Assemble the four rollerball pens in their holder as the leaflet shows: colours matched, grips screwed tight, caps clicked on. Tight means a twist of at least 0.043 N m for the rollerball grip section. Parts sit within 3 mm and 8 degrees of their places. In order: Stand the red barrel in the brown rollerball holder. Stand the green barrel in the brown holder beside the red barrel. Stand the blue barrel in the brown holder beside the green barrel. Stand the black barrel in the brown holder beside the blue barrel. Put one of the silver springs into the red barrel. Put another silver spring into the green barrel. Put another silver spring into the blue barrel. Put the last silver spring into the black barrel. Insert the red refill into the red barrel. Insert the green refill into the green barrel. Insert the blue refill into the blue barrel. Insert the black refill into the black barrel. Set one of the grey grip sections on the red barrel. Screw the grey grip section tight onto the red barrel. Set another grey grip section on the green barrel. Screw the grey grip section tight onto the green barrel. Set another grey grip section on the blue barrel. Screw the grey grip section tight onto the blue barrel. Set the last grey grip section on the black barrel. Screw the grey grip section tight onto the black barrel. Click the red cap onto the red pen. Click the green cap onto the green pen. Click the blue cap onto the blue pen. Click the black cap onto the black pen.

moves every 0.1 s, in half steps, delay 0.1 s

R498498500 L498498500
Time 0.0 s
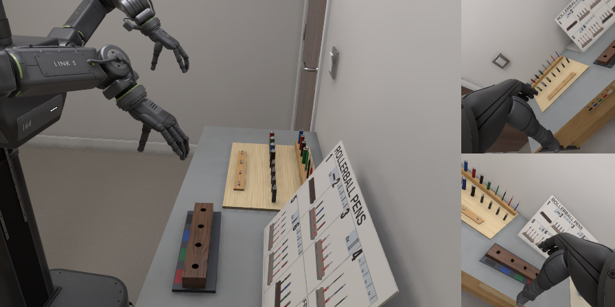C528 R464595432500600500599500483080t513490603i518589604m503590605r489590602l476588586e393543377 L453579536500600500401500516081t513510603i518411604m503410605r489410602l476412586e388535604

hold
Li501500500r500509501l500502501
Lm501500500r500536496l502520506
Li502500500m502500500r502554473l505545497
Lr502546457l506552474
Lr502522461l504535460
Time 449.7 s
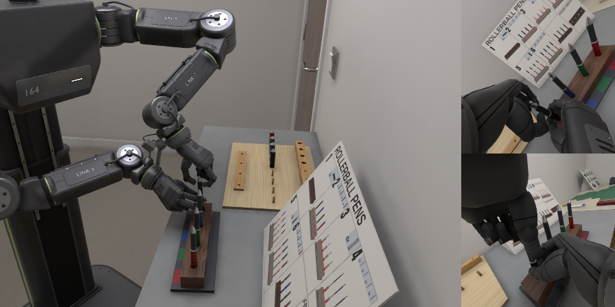C528 R482638447580553527532500405007t513529605i520548606m506550605r491536547l482535543e375618419 L481628447503600503402502519008t515475590i515446591m505463558r492466551l482467546e489542504

Lr500500502e474448433
L500494502l501501503
L500496502m500500501r500500502
hold
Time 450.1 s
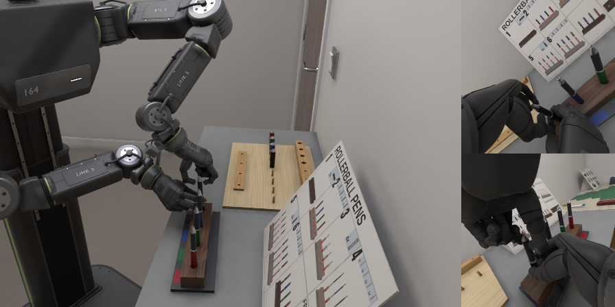C528 R482638447580553527532500405007t513529605i520548606m506550605r491536547l482535543e375618419 L482627447504600503400504503009t515476590i515445591m505464562r492466553l482468549e486536496

Lr500500502
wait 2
L498500500t500497499i500503499
Lt500498500i500502500r500500501e496492492
L498500498t500496500i500505500
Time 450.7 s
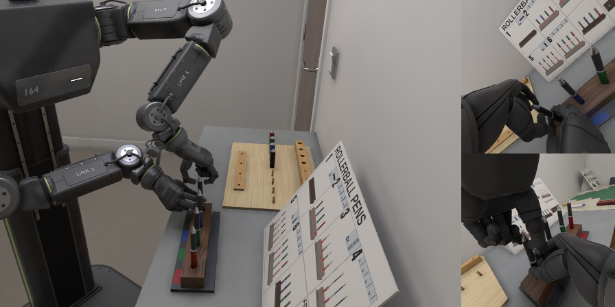C528 R482638447580553527532500405007t513529605i520548606m506550605r491536547l482535543e375618419 L482627447504600504400504504006t515474590i515447591m505464562r492466555l482468550e485535496

Lt500497501
Li501505500
Lt500498500i501505500
Lt500502499i500501499
Lt501494496i501506496m500500499r500500499l500499499
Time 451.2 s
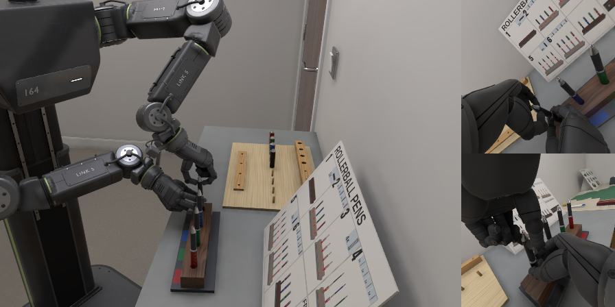C528 R482638447580553527532500405007t513529605i520548606m506550605r491536547l482535543e375618419 L482627447504600504400504503003t515473590i515451591m505464562r492466555l482467549e485534495

Lt501487493i502512492m500500497r500500497l500500498
Lt502483491i503515490
Lt502485492m500500497l501500498
Lt502484491i502517489m500500497r500500498l501499498
Lr500500498
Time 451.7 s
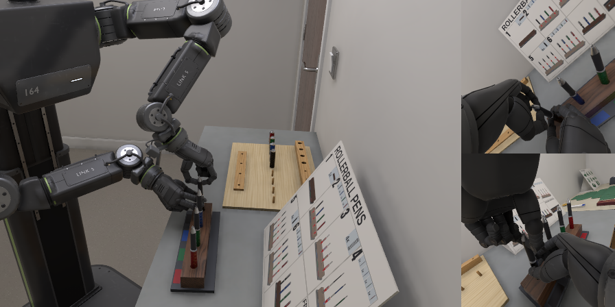C528 R482638447580553527532500405007t513529605i520548606m506550605r491536547l482535543e375618419 L482627447504600504400504503001t515471590i516452591m505463558r492466553l483467547e485534495

Lt502485492i502515490m500500497r500500498l500500498
Lt502490495i502511494r500500498l500500498
L496500500502502500500t501493497i501508496m500500498r500500498
Ri499490496m499491497 L498500500502518502500m500500498r499500498l500500498
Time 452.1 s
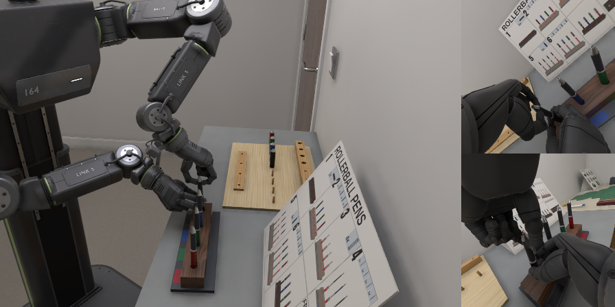C528 R482638447580553527532500405007t513529605i520548606m506550605r491536547l482535543e375618419 L482627447504600504400504504001t514471590i515452591m505463555r492466550l483467545e485534495

L498500500502538502500r499500498l500499499
L498500500502552502500t502491496i502510495m500499498r500499498l500499499e505482526
L498500500502556502500t502489494i502512493
L498500498502556504500r500499499l500499499e512494543
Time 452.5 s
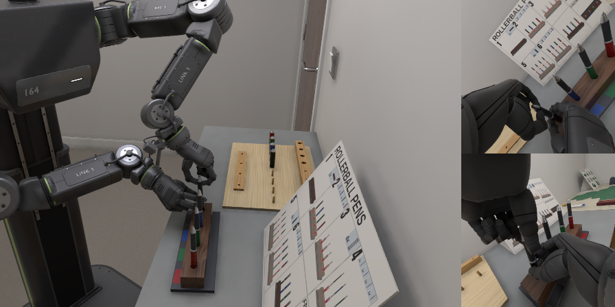C528 R482638447580553527532500405007t513529605i521548606m505550606r491536547l482535543e375618419 L482627447504600504405503530001t516471590i516452592m505463553r492465548l482466543e486532499

L498500498502556504500t501487493i502514491r500499499e519516561
L496498498502556504500t501486492i502515490e522530575
L496498498502556502500t501484491i502517488r500499499e520534579
L498498498502556502500e514536573
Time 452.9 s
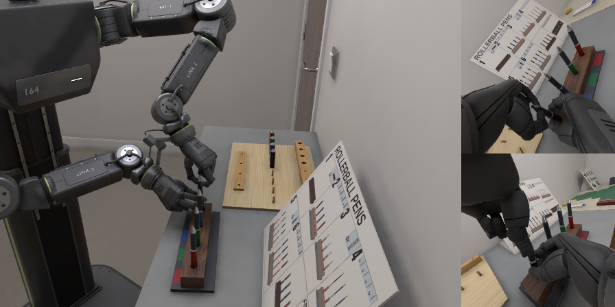C528 R482638447580553527532500405007t513529605i521548606m505550606r491536547l482535543e374618419 L482627447504600505420500560001t516471590i515452592m505462553r492464547l482465543e489535511

L498500498502558504500e510532570
L496500498502558504500e508528568
L496500498502558504500e503526556
L496500498502556502500e503520552
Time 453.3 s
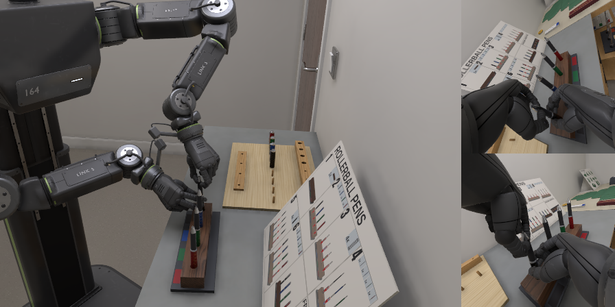C528 R482638447580553527532500405007t513529605i521548605m505550606r491536547l482535543e374618418 L483627447504600505446497584001t517471590i515452592m505462553r492464547l482465543e491540523

Rt502515495i498493497m499493496 L496500498500554502500e500514540
Rt501512496i498494498m499494497 L496498498500536502500
L496498500500518502500
Rt501513495i498493497
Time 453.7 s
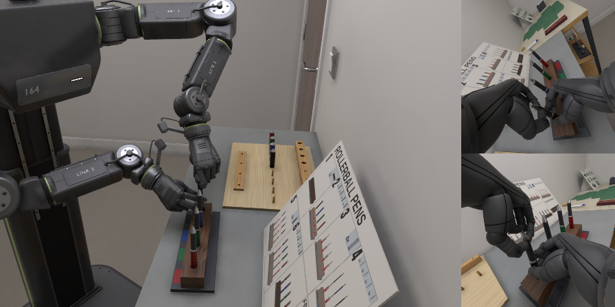C528 R482638447580553527532500405008t513529605i521548606m504550605r491536547l482535543e374618419 L483627447504600505468497595001t518471590i515452592m505462553r492464547l482465543e491541528

Rt501514495i498492497
L496500498500500500500
Rt501517494i498491497m500493497 Lt498488493i503514491
Rt501518494m500492497 L496498498t499496498i501505497e500510502
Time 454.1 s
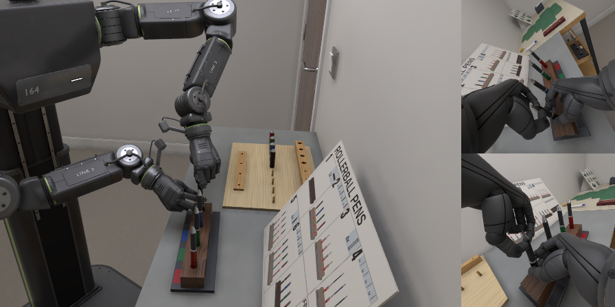C528 R482638447580553527532500405007t513529605i521548605m504550605r491536547l482535543e374618419 L483627447504600505468497595001t518471590i515452592m505462553r492464547l482465543e491541528

Lt500501500i500499500e500514508
Ri497490496 L496496500
L496494500500494500500e501512510
L496498502498466498500t500501500i500499500
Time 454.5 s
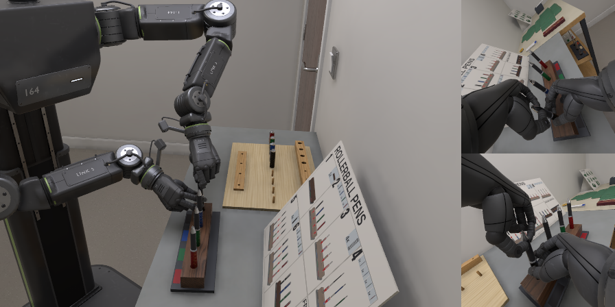C528 R482638447580553527532500405007t513529605i520548606m504550606r491536547l482535543e375618419 L483627447503600505468497595003t519472590i515450592m505462553r492464547l482465543e491543529

L496502504496434496500t500504500i500496500
L496504504494410494500t498506500i499494499m500501504r500502502l500501501e500552470
L496500502494402494500t497504500i499494499m500500505r500502505l500502504
L494498500496400494500t497501500i500498499m500500505r500501504l500501503e500522426
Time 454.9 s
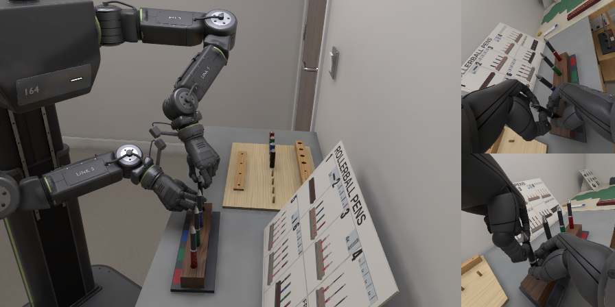C528 R482638447580553527532500405007t513529605i520548606m504550606r491536547l482535543e375618419 L483627447503600504429500570010t517477590i514445591m505463556r492466549l482466544e491551526

L494498498498400496500m500500505r499499504l500500504e496480392
Rt500518493e500498498 L494500498498400496500t499499500i500501500m500500504r500500504l500500504e484422355
L496498498498406494500t499500500m500501504e470398345
L500492500500434492500r500501503l501501502e468414384
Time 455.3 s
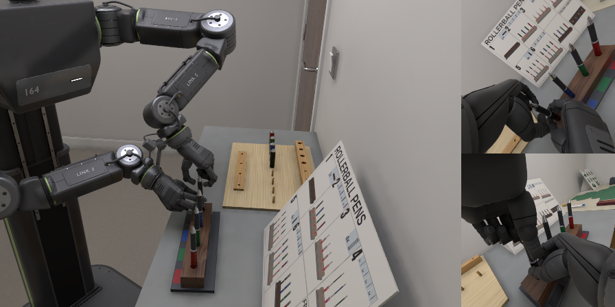C528 R482638447580553527532500405007t513529605i520548606m504550606r491536547l482535543e375618418 L482628447502600503402501518009t515476590i515445591m505463561r492466554l482467549e489543505

L502490502502464494500e474448431
Ll500500501
hold
hold
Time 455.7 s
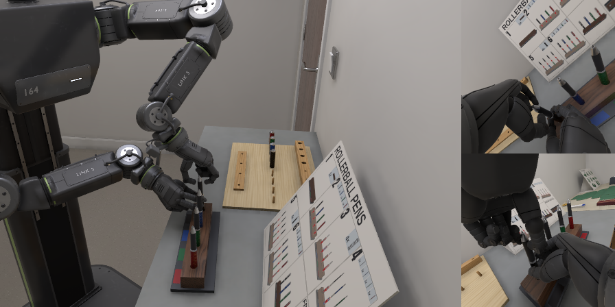C528 R482638447580553527532500405007t513529605i520548606m504550606r491536547l482535543e375618419 L482627447504600504400504503009t515476590i514445591m505464562r492466555l482467550e486536497

hold
L496500500e498494496
Lt500497499i500503499l501500499e496490492
L498500500t500498500i500502500l501500500
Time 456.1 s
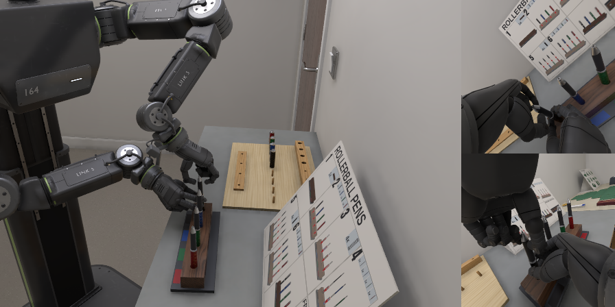C528 R482638447580553527532500405007t513529605i520548606m504550606r491536547l482535543e375618418 L482627447504600504400504503009t515476590i515445591m505464562r492466555l482467550e485535496

Lt500496500i501504500
Li500504501
Li501504500
Lt500500501i500505500
